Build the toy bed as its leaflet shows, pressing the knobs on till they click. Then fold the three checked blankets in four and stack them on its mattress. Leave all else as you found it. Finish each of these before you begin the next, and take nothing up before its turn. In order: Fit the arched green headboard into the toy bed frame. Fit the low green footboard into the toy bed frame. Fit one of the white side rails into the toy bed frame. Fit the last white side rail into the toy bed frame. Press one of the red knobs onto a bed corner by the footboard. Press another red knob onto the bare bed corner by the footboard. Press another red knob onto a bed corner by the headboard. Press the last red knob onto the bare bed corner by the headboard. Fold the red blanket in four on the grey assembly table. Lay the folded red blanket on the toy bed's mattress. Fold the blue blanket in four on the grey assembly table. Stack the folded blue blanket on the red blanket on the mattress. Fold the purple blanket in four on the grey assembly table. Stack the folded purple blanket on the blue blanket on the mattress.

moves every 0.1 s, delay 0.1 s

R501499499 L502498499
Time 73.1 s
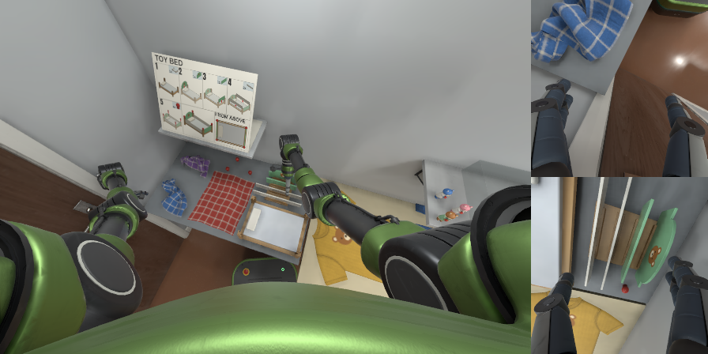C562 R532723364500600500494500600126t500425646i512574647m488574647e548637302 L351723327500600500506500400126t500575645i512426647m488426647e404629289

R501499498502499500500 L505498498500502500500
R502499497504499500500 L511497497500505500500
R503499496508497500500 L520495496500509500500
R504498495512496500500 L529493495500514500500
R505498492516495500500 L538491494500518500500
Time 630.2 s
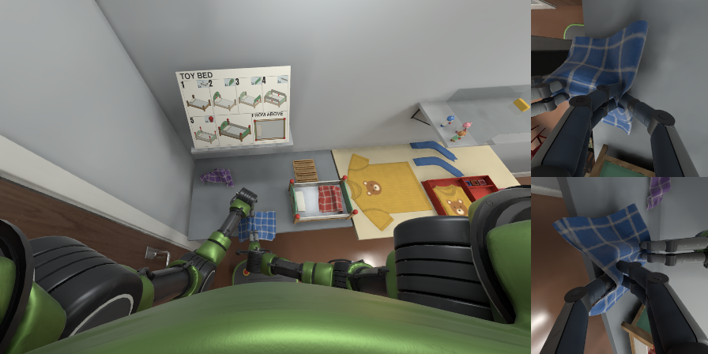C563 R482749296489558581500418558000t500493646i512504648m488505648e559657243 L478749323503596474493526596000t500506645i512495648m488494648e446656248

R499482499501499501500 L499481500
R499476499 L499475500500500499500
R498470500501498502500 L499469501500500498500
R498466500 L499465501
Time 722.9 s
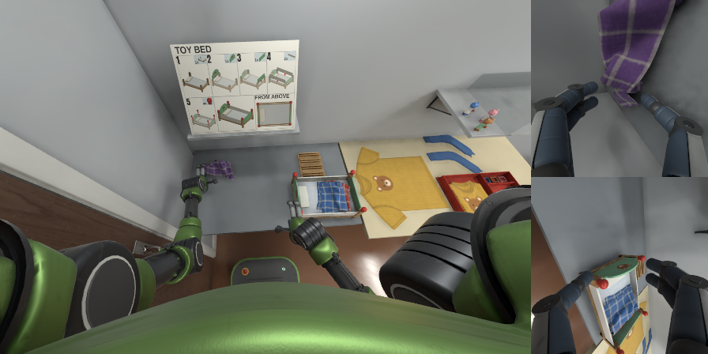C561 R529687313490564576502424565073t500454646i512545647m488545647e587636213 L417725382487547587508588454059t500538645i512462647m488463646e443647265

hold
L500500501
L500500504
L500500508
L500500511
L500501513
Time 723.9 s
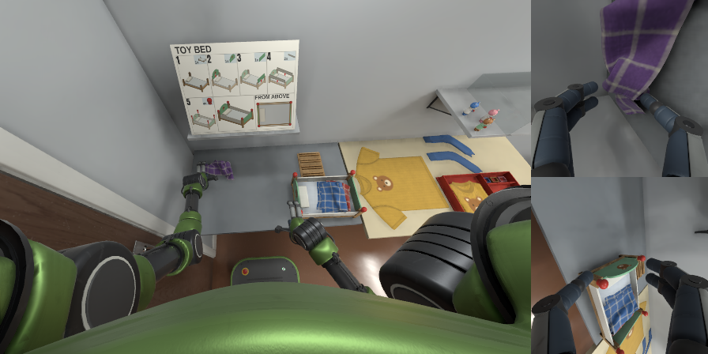C561 R529687313490564576502424565073t500454646i512545647m488545647e587636213 L417726388487547587508588454059t500538645i512462647m488463646e441645272

L500490510
L501486504
L501484500
L502485496
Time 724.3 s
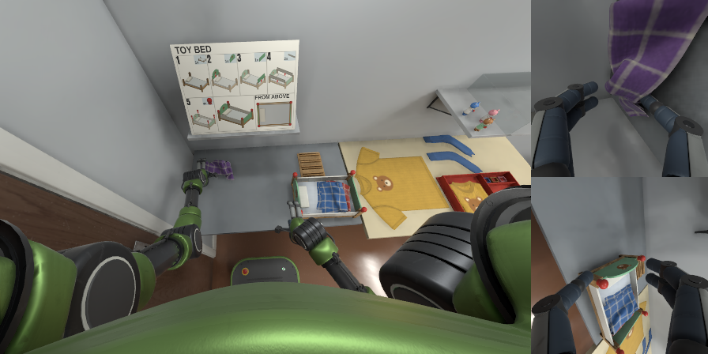C561 R530687313490564576502424565073t500454646i512545647m488545647e587636212 L417724391487547587508588454059t500538645i512462647m488463646e441644275

L501487494
L501490494
L501492496
hold
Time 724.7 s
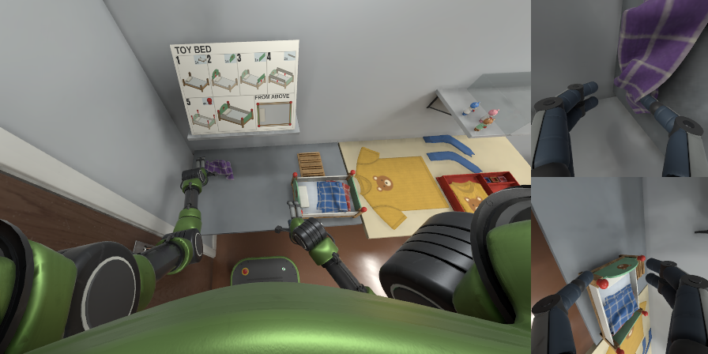C561 R529687313490564576502424565073t500454646i512545647m488545647e587636213 L418720390487547587508588453059t500538645i512462647m488463646e442645272

L500497498
hold
hold
hold
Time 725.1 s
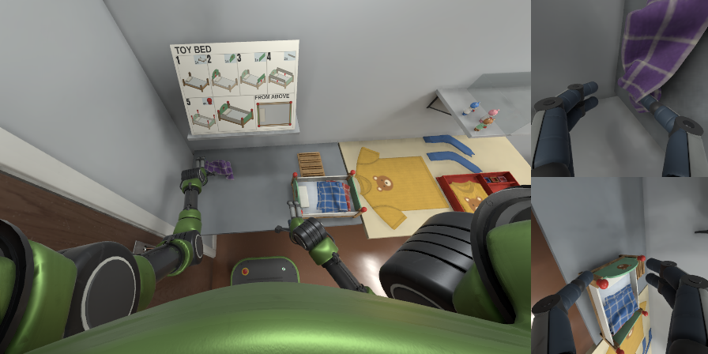C561 R529687313490564576502424565073t500454646i512545647m488545647e587636213 L418718390487547587508588454059t500538645i512462647m488463646e442646271

hold
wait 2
L501503503
L502505507
L502506511
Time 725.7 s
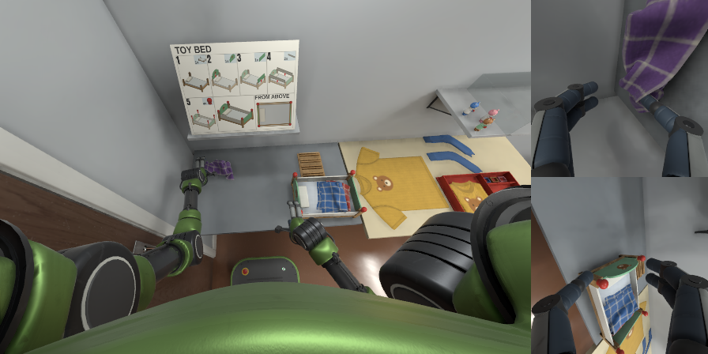C561 R529687313490564576502424565073t500454646i512545647m488545647e587636213 L418719390487547587508588454059t500538645i512462647m488463646e442646271

L503503513
L502501510
hold
hold
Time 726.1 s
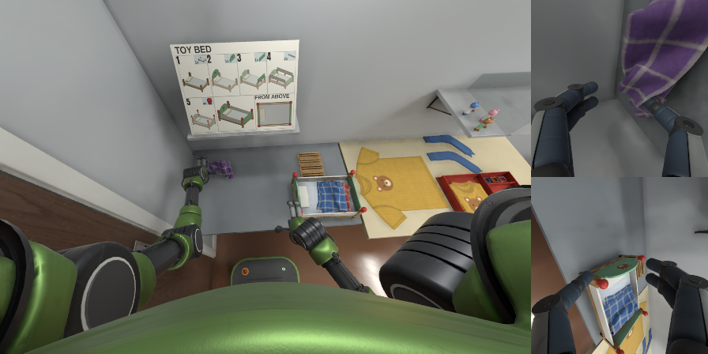C561 R529687313490564576502424565073t500454646i512545647m488545647e587636213 L418720393487547587508588454059t500538645i512462647m488463646e441644275

hold
hold
L500500498t500495500i500505500m500505500
L500501498
L500502497t500495500i500505500
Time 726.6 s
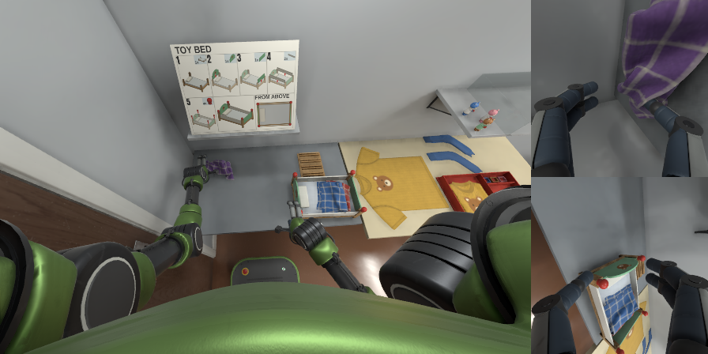C561 R529687313490564576502424565073t500454646i512545647m488545647e587636213 L418720394487547587508588454058t500538645i512463647m488463646e441644276

L500502496t500495500i500505500m500505500
L500502496t500495500i500505500m500505500
L500502496t500495500i500505500
L501502496t500495500i500506500m500505500
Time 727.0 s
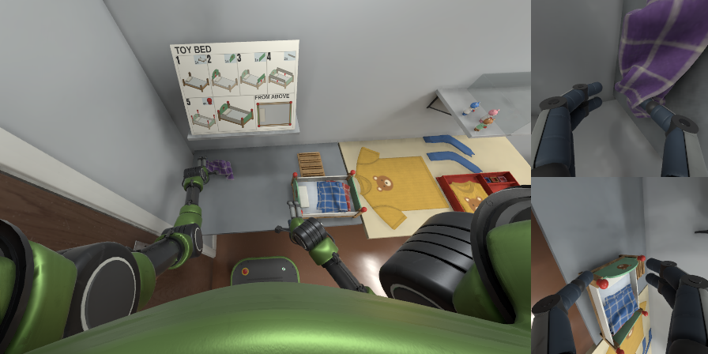C561 R529687313490564576502424565073t500454646i512545647m488545647e587636212 L418721393487547587508588454045t500531645i512469647m488469646e441644275

L501502496t500495500i500506500m500505500
L501502496t500495500i500506500
L500502496t500495500i500506500m500504500
L500502496t500495500i500506500m500504500
